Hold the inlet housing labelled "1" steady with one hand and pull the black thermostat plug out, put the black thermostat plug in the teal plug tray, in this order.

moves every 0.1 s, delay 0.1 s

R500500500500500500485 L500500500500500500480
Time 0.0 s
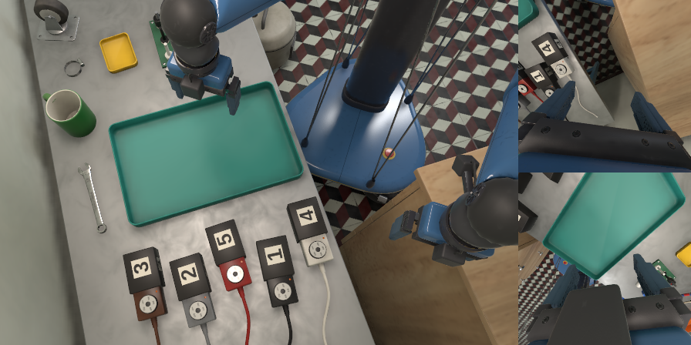C572 R476674339500600500406500533094e524639398 L568669271500600500594500467094e611627337

R501499499499500500500 L499499500500502500500
R502497496498499501500 L497498499500504499500
R503495493497498502500 L494496498500508498500
R505493490497497501500 L491493497499513497500
R506492487497497500500 L488492496499516496500
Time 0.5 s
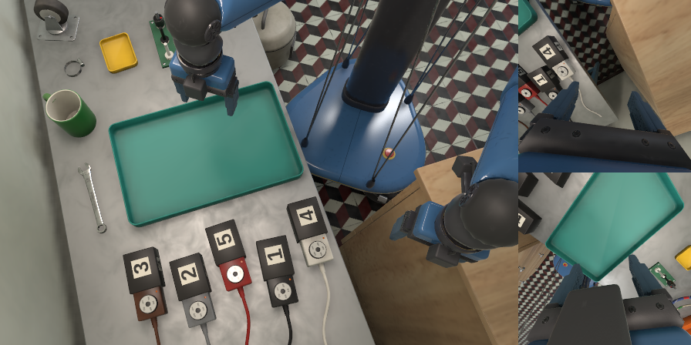C572 R477673337498600497405499531079e525639399 L566668271502600500591498458076e610626336

R507491486497496500500 L487492496499518495500
R507491486497496500500 L487492495499518495500
R507491487496496500500 L488492495499517496500
R507491487496496501500 L488492495499517496500
R507491486497496501500 L488492496500518496500
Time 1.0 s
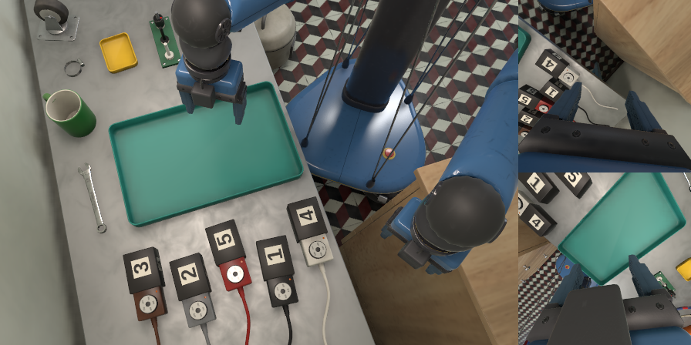C572 R481668329498600490403501524079e524638396 L559664268510599496572490431074e603622332

R507491486497497500500 L487492496500518496500
R507491486497497500500 L487491495499518495500
R507491486497496500500 L487492495499518495500
R507491486497496500500 L487492495499517496500
R508490487497496500500 L487491495499517496500
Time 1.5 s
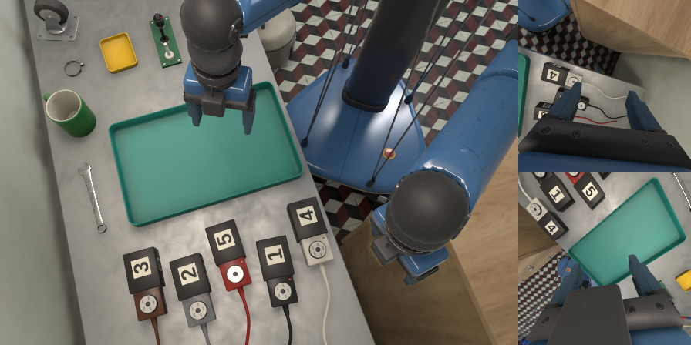C572 R484663321498599485401501517079e524638393 L552660265517598491543484411074e596616330

R508490487497496500500 L487491495499518496500
R508491487497496500500 L487492495499518496500
R507491486497496500500 L487492495499517496500
R507491486497496500500 L486491495499517496500
R507491486497496500500 L487492495499517496500
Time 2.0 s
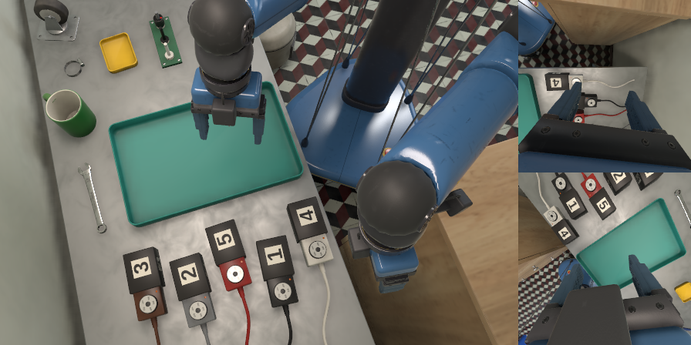C572 R489658314499598479400501509079e523637389 L545655262520597483510481402074e590611328

R507491487497496500500 L487492495499517496500
R507491487498497500500 L487491495499518495500
R508491487498497499500 L486491495499518495500
R508491487497496499500 L486491495499517496500
R507490486497496500500 L486492495499518496500
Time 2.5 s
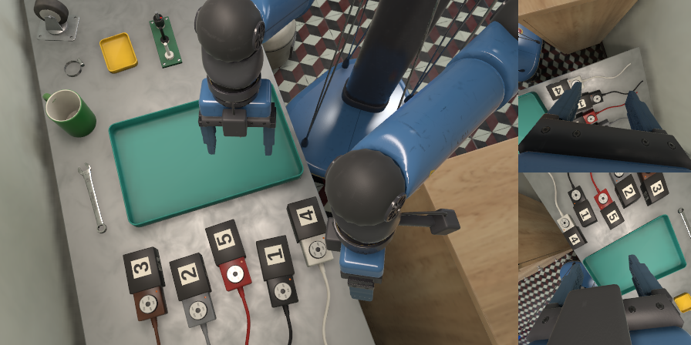C572 R493654306502597475400502502079e522635385 L537651259521594475475480405074e584606328

R507490486498496500500 L487492495499518496500
R508491487498496500500 L487492495499517496500
R508491487498496500500 L486491495500517496500
R507491487498496500500 L486491495499518496500
R507491486497496500500 L486492495499518496500
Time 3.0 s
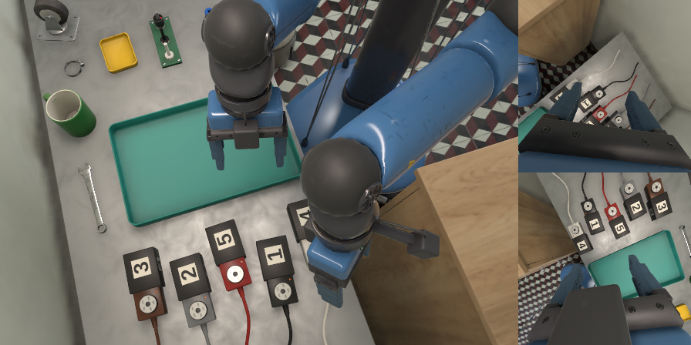C572 R497648299504596471400502495079e521633380 L530646256519593467444483419074e580601327

R508490486497496500500 L486492495499517496500
R508490487497496500500 L486491495499517496500
R507490487497496500500 L485491495499518496500
R507491486497496500500 L486492496499518495500
R508491486496497500500 L486492496499518496500
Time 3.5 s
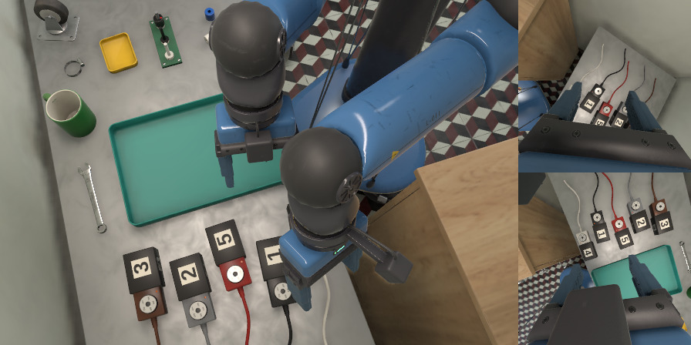C572 R501643291506594467401501487079e521631375 L522642254514591460419487443074e576596327

R508490487496497500500 L485492495499517496500
R507491488497496500500 L486492495499517496500
R507491487497496500500 L486491496499517496500
R506492489498497500500 L489494497500514497500
R504495493499498500500 L492495497500509498500
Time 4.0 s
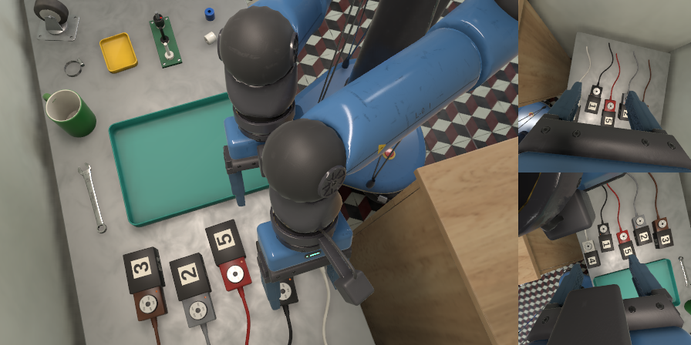C572 R505639284508592461402500480079e521629370 L514638251507589455404494473074e573591327

R502497497499499500500 L496498498500505499500
R501498499 L499499500
hold
hold
hold
R500501500 L500501500
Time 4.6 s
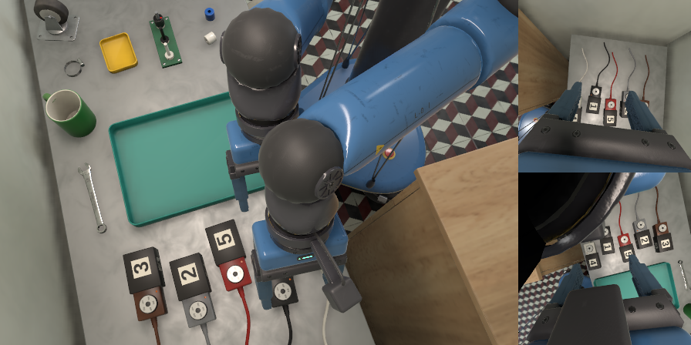C572 R505638283509592461402500479079e521628369 L512637251506589455402496479074e572589326

R500504500e500504500 L500504500e500504500
R500509500e500509500 L500508500e500509500
R500513500e500514500 L500512501e500514500
R500516500e500517500 L500516500e500517500
R500519500e500520500 L500520500e500520500
